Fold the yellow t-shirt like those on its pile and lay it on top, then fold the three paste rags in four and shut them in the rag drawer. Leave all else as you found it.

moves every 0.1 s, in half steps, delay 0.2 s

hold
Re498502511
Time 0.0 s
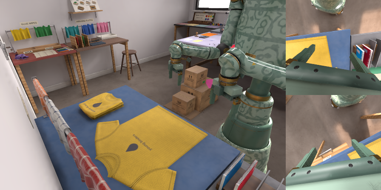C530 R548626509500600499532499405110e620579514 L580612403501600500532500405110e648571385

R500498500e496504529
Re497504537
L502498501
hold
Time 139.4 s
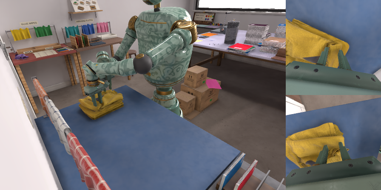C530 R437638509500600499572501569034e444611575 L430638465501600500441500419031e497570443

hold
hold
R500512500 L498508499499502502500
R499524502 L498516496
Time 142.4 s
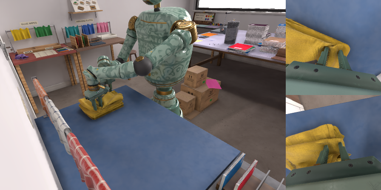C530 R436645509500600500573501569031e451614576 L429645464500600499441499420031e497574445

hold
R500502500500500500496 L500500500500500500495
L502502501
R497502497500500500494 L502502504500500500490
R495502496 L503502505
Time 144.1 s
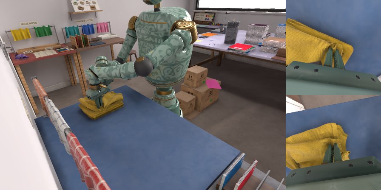C530 R434645507500600500572500569005e450614573 L431645466500600499441499420007e498574444

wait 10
R498492499 L502494501
R498484499 L502484501501502498500
R500482500 L500480500
R500482503 L498482499501502498500
R497484503 L500486497
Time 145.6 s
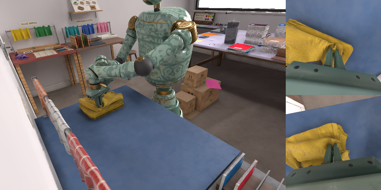C530 R434643507500600500572500569005e448612573 L431643466500600500440500420007e498573443

R496488505 L498490496502504501500
R495492509500498500500 L497492495502506501500
R492494512 L495492493500506500500
R490494515 L494494492500506500500
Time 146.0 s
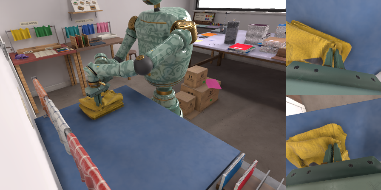C530 R433639508500600500572500570005e445611574 L430640465500600501438500422007e498572443

R487496515500498500500 L494496489500508500500
R487498515 L494498489
R490500515500498500500 L492498491500506500500
R491502513500496500500 L494500492500506500500
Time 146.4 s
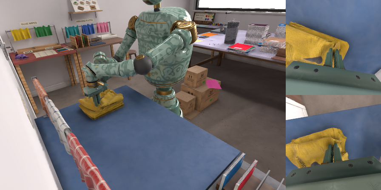C530 R430639511500600500571500570005e444610577 L429639463500600501434501425007e497571443

R491502513 L495502490499504502500
R490504515500498500500 L495504490499504502500
R489506512500496500500 L495504493500506500500
R493504508 L497502497
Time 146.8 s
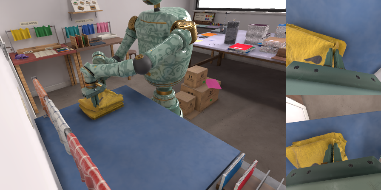C530 R428639514500600499570501572005e444611580 L427639461500600500431500427007e497571444

L500500497
hold
hold
hold
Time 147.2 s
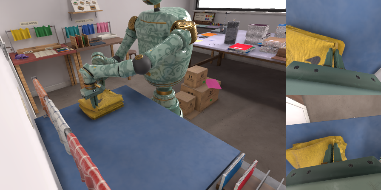C530 R427640515500600499568501573005e444611580 L427640460500600501430501429007e496572445

R502504501 L500504500
R503510503503502500500 L498508499497502500500
R505512504 L498510499
R503510503 L501510498
R502506501
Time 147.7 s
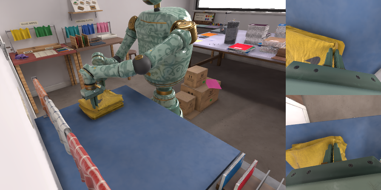C530 R427641515500600501569500572005e445612580 L426641460500600500429500429007e496572446

L500500500
hold
hold
R509490511500498500531 L494490492500502500529
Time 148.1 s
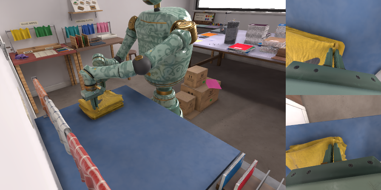C530 R427643515500600500569500572005e446612580 L426642460500600500429500429007e496573446

R517478520498498499533 L486480483500502500530
R511464518 L491466486
R503454508500500500500 L501454493
R497452503 L507454492
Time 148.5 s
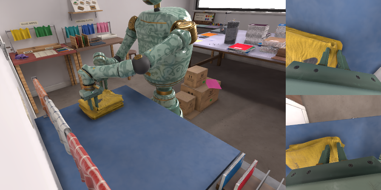C530 R430639518500600500568500573038e443611584 L425639458500600500429500430037e495570446

R496458505499500502500 L507460492499500502500
R493466508497502503500 L511466491496500505500
R492472509496502505500 L518474492495500506500
R489476512495502506500 L526476488496500507500
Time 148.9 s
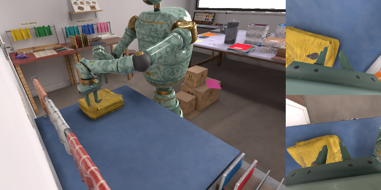C530 R429629519499600499569502573038e435604585 L426629456498600498429498430037e497566441

R487478515493504508500 L533478486495500506500
R484482521495504506500 L540482487495500506500
R482484524495502506500 L546484487496500505500
R481486525495502506500 L551488484496500505500
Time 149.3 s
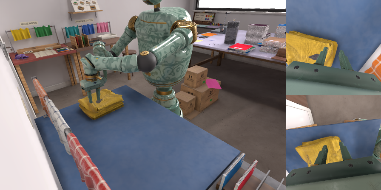C530 R425625523494600494570508571038e433603590 L433624453492600494429490430037e505564432

R479488527495502506500 L558490485495500506500
R478492531496502507500 L564494484495500506500
R478494531496502507500e508502533 L563496483496500505500
R486496519496502505500e504500522 L540498490
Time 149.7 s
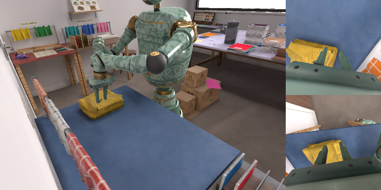C530 R421622528489599491571514569038e434603596 L444622450488599490430485431037e517563423

Re501500508 L514500496
hold
hold
hold
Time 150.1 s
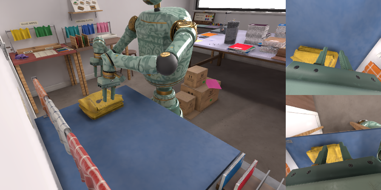C530 R419622531487598489571517568038e435604599 L450622448487599489430483431037e522563420

hold
L502500501
hold
hold
R480484474496500505500 L479484490495502506500
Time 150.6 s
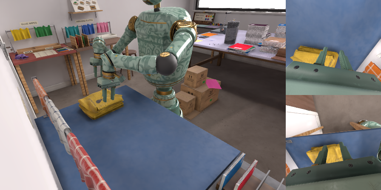C530 R419622531487598489571517568038e435604599 L450622448487599489430483431037e522563420

R460470449489500509500 L458468482492504512500
R452466440488502511500 L450464478491504513500
R452466440488502511500 L452464479490502515500
R452462440488500511500 L453464481490502515500
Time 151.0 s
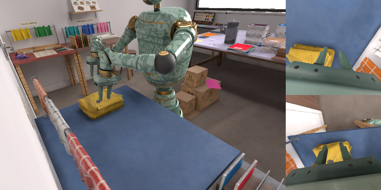C530 R412617522482597484570525567038e433603591 L443617444480597485430475433037e519561421

R451462441487500512500 L453464481491504513503
R451464441487500512500 L452464479491504513500
R452464440487502512500 L452464479490504515500
R452464440487502512500e504488440 L450462481490504515500
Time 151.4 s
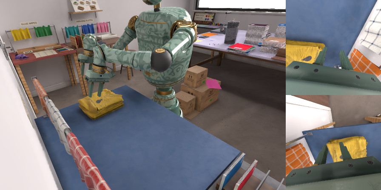C530 R399608507473593474568538563038e433601577 L431608439469592478432462438040e515559423

R452462440487502512503 L453462481491504513500
R453462441485500511500e518490431 L453464481491504513500
R453464441485500511500e522488426 L452462479491504516500
R453464441487502512500e522482429 L453462481491504516500
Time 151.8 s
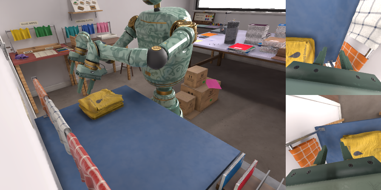C530 R390601495467588466566547559041e434598563 L421601435460588474434452442040e511557425

R453464441487502512500e525476426 L453462481490504515500
R453464441487500512500e521470433 L452462482491504513500
R452462440488500514500 L452462482491502513500
R451462441488502514500 L452462482490502515500
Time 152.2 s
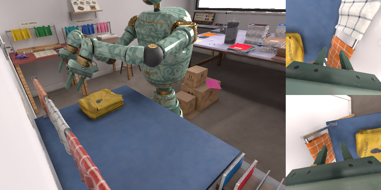C530 R379594482460582458562558553041e438593548 L410593430450581469438442448040e507555428

R451462441487502512500 L453462481490504515500
R453462441487502512500 L453462481490504515500
R458464445488502511500 L456464483491504513500
R475476468491500508500 L475478489495502509500
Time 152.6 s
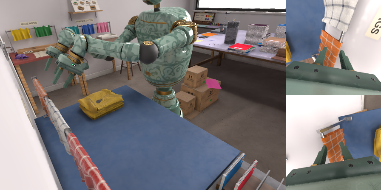C530 R368586468453574452557567547041e439581537 L399585426442573465443432454040e502553432

R494490489 L491492498
L500498500499500502500
L502498501
R499500502 L502502501
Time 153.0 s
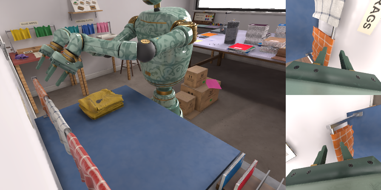C530 R364583464451571449555571545041e439578535 L396583424439570464445429456040e501552434

R494512498 L497514497
R488524495 L494526492
R485528493 L489532491e495508506
R485528490 L488532489
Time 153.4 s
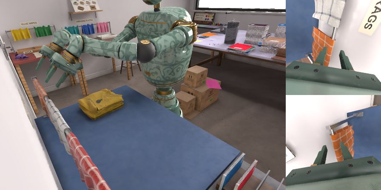C530 R362587463451571449555571544041e439578535 L395587423439570464445429456040e500554434

R485528490 L488530489
R485526490 L488528487
R484524488 L485526487
R481524486 L483524486
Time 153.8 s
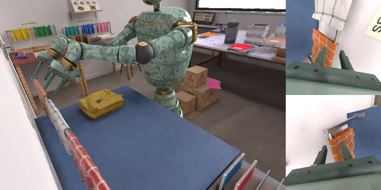C530 R359592461451571449555571544041e438575534 L392593421439570464445429456040e498556437

R480524483 L481524486
R482520484 L481520486
R492510491 L489512491
R498502499
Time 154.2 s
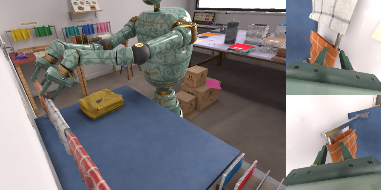C530 R354598457451571449555570544041e435567533 L387599417439570464445429456040e494558443

hold
hold
hold
hold
